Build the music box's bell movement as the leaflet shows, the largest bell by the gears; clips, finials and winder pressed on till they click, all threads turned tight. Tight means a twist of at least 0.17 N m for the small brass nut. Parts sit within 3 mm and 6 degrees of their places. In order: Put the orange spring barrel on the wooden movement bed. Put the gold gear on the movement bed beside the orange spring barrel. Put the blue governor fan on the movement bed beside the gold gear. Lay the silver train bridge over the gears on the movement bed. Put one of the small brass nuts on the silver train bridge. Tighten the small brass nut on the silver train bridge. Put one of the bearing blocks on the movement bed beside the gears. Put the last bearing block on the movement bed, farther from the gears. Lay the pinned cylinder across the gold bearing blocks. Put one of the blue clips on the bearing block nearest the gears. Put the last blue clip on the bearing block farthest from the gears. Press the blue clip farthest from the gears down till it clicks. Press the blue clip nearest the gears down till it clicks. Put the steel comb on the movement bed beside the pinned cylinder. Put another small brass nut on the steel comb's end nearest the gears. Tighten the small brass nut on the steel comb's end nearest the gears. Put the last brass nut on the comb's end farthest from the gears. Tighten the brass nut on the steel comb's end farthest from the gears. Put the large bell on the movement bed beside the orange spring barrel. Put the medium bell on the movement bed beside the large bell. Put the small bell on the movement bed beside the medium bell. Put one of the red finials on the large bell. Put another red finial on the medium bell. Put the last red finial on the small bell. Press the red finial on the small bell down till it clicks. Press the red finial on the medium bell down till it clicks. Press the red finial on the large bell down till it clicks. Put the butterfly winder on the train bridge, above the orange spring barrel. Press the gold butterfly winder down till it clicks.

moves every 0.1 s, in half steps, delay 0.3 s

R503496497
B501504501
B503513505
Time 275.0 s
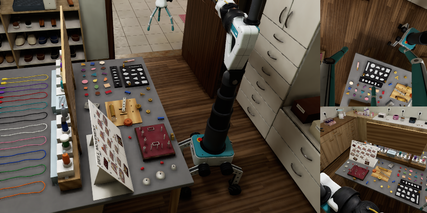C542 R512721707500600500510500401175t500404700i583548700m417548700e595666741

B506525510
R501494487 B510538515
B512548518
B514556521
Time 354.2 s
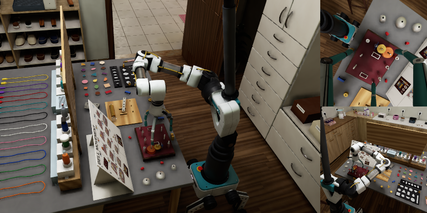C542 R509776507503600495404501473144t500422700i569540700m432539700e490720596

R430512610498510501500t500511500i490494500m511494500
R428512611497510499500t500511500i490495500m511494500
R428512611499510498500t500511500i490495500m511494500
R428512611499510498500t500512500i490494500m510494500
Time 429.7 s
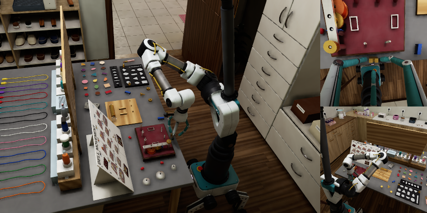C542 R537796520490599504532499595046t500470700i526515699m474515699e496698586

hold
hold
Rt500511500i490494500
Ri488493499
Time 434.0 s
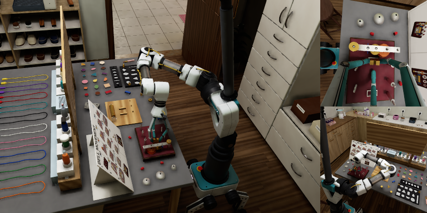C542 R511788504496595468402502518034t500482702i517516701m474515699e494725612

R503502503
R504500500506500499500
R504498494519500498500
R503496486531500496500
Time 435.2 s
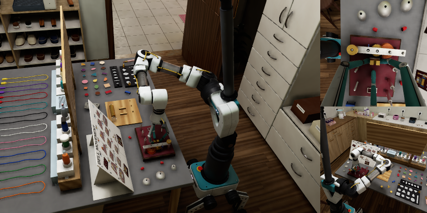C542 R511790503499600490402501518034t500482702i517516701m474515699e490720595

Rt500491499i512507500
Rt500492498
Rt500492499i508503500
R502498499t500497499i501497499
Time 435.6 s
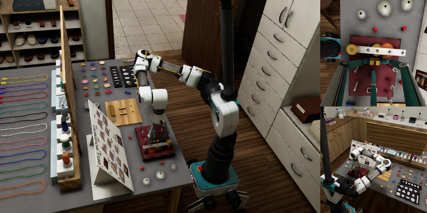C542 R511790503499600490402501517038t500478701i519517701m474515699e489720595

Rt500499500i499492498
Ri497489498
Ri497495499
Rt500502500i499501500
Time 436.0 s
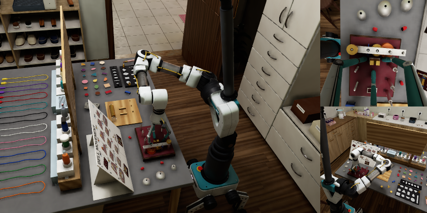C542 R511790503499600490402501517050t500469700i527520700m474515699e489720595

Ri501504501
hold
hold
R502486499i501500500e507490506
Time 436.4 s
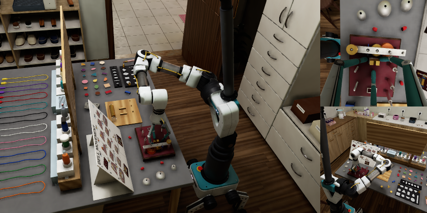C542 R511790503499600490402501517045t500472700i525514699m474515699e489720595

R502474499
R504464498
R504468498
R501478497
hold
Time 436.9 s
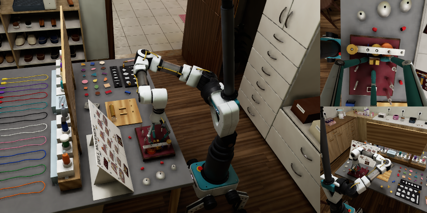C542 R511788503499600490402501517046t500473700i527516700m474515699e490719596

hold
hold
hold
R502476499t500497499i499499499
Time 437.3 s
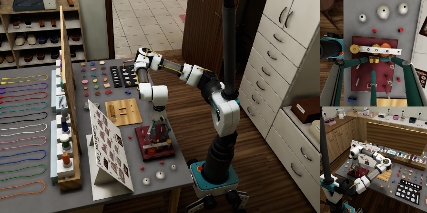C542 R511784503499600490402501517046t500473700i527516700m474515699e491717596

R499456503500504500500
R482442519499518498500i499499500
R462444542500538496500
R437464566499560494500e526492582
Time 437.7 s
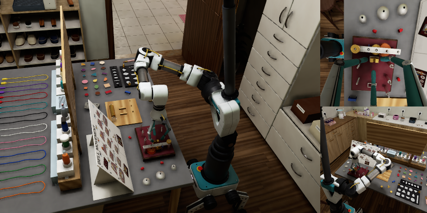C542 R511783503499599490402501518046t500471700i526515699m474515699e491716596

R421486584499574494500
R413504591499582494500
R410510595501584493500
R410512595501586491500
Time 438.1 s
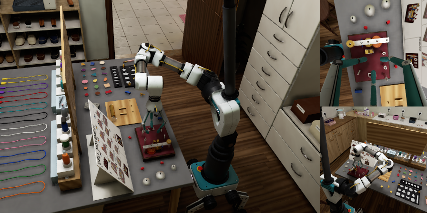C542 R504775511499599490409504541047t500470699i526515700m474515699e494713603

R410512595501586491500
R411510592499586494500e537518571
R412510590499584494500e535516561
R415510582499584494500e529512547
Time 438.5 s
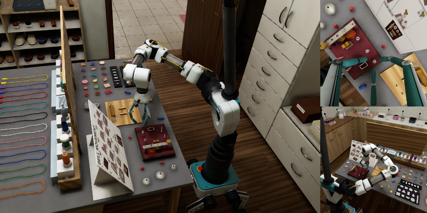C542 R487777527500599490441508580047t500470699i526515700m474515699e499717620

R418510574501586493500e521512534
R422512562501586493500e514510522
R425512554501586493500e507508512
R427512544499586492500e502508506
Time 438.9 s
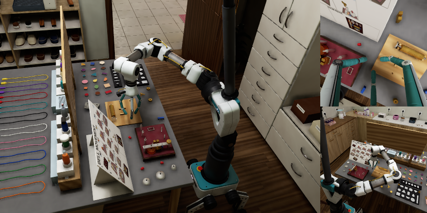C542 R472779543499599489488510599047t500470699i526515700m474515699e505719631

R430510534499586494500
R434510524499584494500
R439510515499584494500
R443510505499584494500
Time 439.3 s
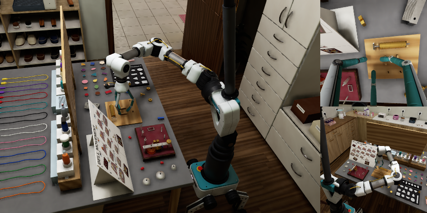C542 R458781552500599490540510591047t500470699i526515700m474515699e507721633

R446510497499586492500
R448510485499586492500e475496463
R451510477499586492500
R455510467501586493500
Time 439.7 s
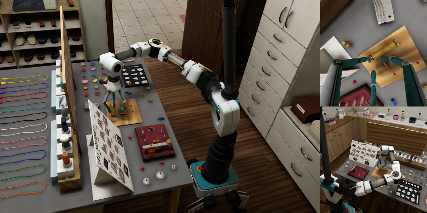C542 R447783555499599490580507560047t500470699i526515700m474515699e505721631

R459510459501586493500
R463510453499586494500
R462510451499586492500
R464510450499586492500
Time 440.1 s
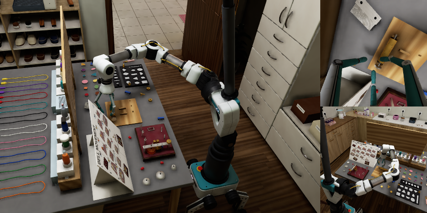C542 R438786551499599490599502512047t500470699i526515700m474515699e501720624

R463510448499586492500
R464510450499584494500
R465510454499580494500e479502440
R471508462498566496500e483500449
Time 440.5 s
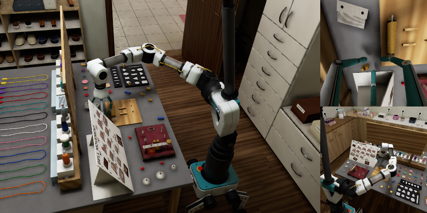C542 R431788542500599490592496462047t500470699i526515700m474515699e496720614

R479504470498550496500
R490500482499530498500
hold
R501498497
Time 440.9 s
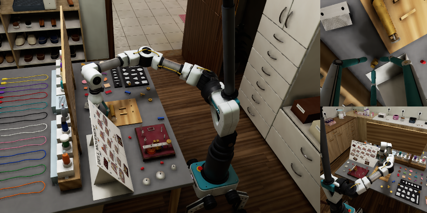C542 R425790535499599490566493425047t500470699i526515700m474515699e492720604

hold
hold
Rt500509502m501500500
Rt500521495
Rt500521494
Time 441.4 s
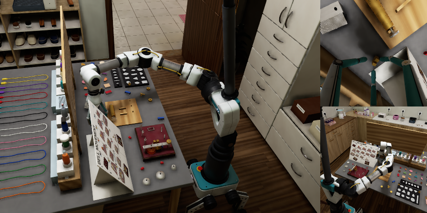C542 R424791533499599490559492419047t500470699i526515700m474515699e491720601

Rt500520493
Rt500519492
Rt500519491
Rt500518490
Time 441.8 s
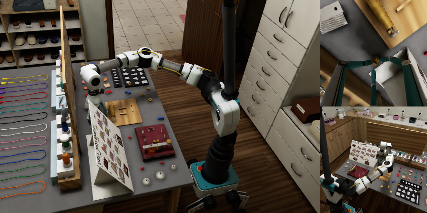C542 R424790533499599489559492420032t500491694i526515700m475515699e491720601

Rt500517489
Rt500517488
Rt500516488
Rt500515488
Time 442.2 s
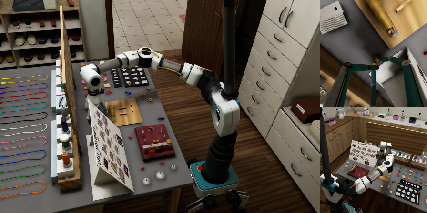C542 R424790533499599489559492420036t500515683i526515700m475515699e491720601

Rt500513490
Rt500512491
Rt500510492
R502506499t500510492
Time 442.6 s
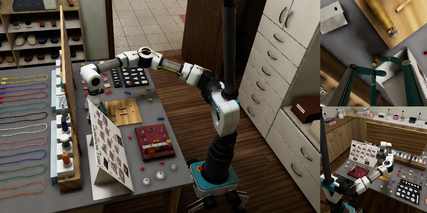C542 R424790533499599489559492420050t500536668i526515700m475515699e491720601

R502522499501498502500t500508493
R500536500t500505496
R502538499
R503530501
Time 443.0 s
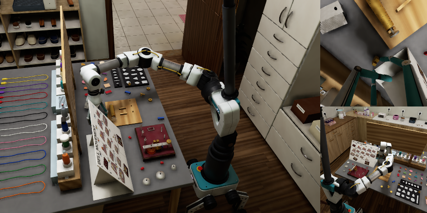C542 R424791533499599489559492420059t500550657i526515700m475515699e491720601

hold
hold
hold
hold
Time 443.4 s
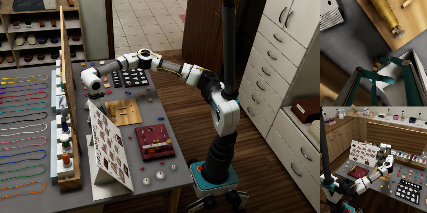C542 R424798534498599490560493420061t500553654i526515700m475515699e491723602

Ri489494500m512493499
Ri487493499
Ri487492498m512493499
Ri484492496m513494498
Rm515495497
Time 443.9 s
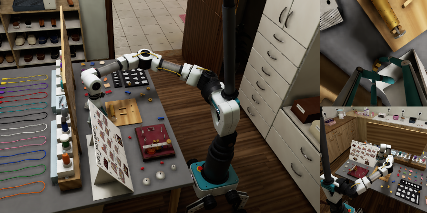C542 R424798534498599490560493420054t500553654i521512700m480511699e491723602

Ri485496496
Ri486499497m515498497
hold
Rm514497497
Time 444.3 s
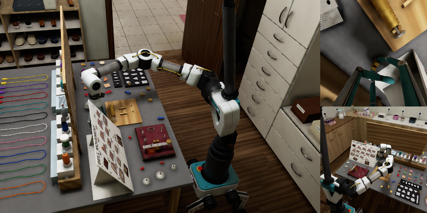C542 R424798534498599490560493420049t500553654i519506700m481507700e491723602

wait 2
R504478498
R504456500
R514430507498502501500
R532420519496506502500
R560434544494512501500
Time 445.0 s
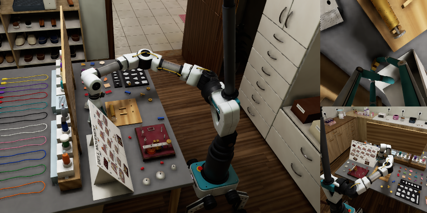C542 R424797534498599490560493420050t500553654i519507700m481507701e491723602

R585458562491516499500
R607480572488518498500
R618492567487520499500e572512632
R626498546487520499500e571514615
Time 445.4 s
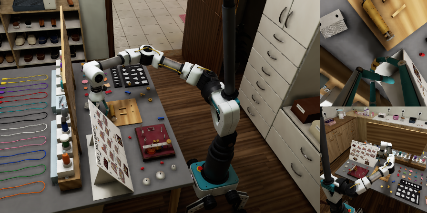C542 R428786537497599488557492418050t500553654i519507701m481507701e494718609

R634500523488520497500e568516597
R636500497488518497500e555518572
R637500479490516496500e545514555
R634500462490514498500e533508536
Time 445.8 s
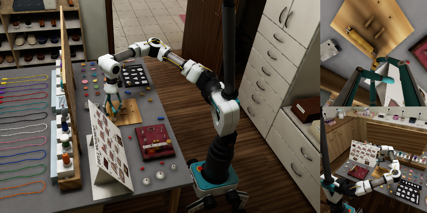C542 R447784548495598481547486413050t500553654i519507701m481507701e506719631

R629500451492512497500
R628500448492512497500
R627500446492512497500
R625500447492510497500
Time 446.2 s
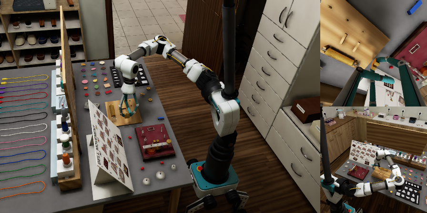C542 R470784546493597475538480410050t500553654i519507701m481506701e515721642

R616500451492510497500e498490496
R586510461
R555520476495504498500
R528518488
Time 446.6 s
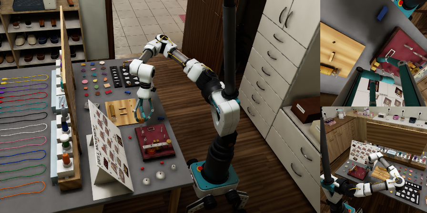C542 R489785538492596472531476408050t500553654i519507701m481506701e516720643

hold
R506500498499500498500
hold
hold
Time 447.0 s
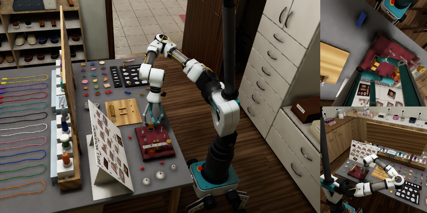C542 R502787531491595469528473408050t500553654i519507701m481506701e515719642

hold
R503498497501496502500
R502500495502494504500
hold
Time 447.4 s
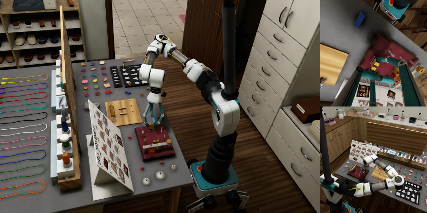C542 R503788531492595469527472408050t500553654i519507701m481506701e515719642

R503500497502498504500
R504500498
R504502498
R504502500
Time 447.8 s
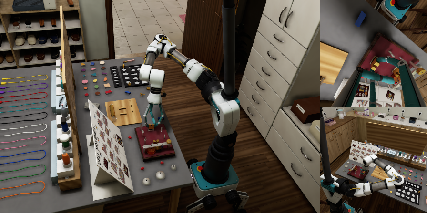C542 R503788531492595469530473409050t500553654i519507701m481506701e514719641

R505500502502500499500
R503498497513500499500
R502498490524500496500
R501500482533500497500
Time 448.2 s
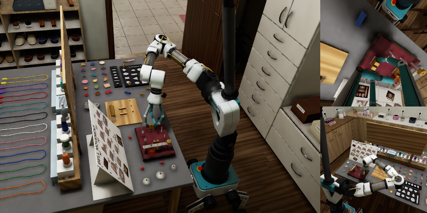C542 R503789531491595469530473408050t500553654i519507701m481506701e514719641

R501500482535500496500
R501502487525500498500
R501502491
R503502497
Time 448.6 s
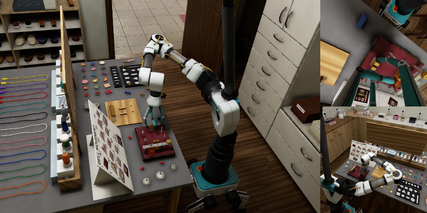C542 R503789530493598483530486406050t500553654i519507701m481506701e508715633

R502500499
hold
hold
Ri512507500m490506500
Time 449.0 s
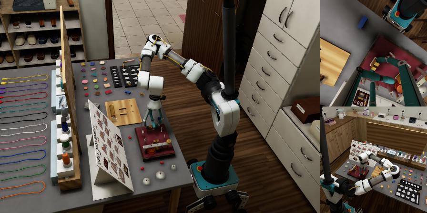C542 R503790530494599491530493405050t500553654i519507701m481506701e504711624

Ri511506500m489506500
Ri511506500m489506500
Ri505504500m495504500
Ri499502499m502502499
Ri497501499m504501499
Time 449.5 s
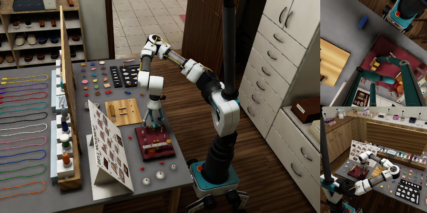C542 R503790530494599491530493405060t500553654i526512700m475510701e504711624

Rm504500499
hold
Rm501500500
hold
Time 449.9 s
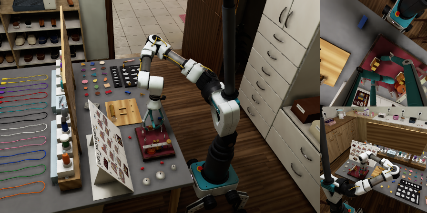C542 R503790530494599491530493405065t500553654i529515700m473514700e504711624

hold
R504486498
R504474498e505486502
R502464499
R502466499
R502476499
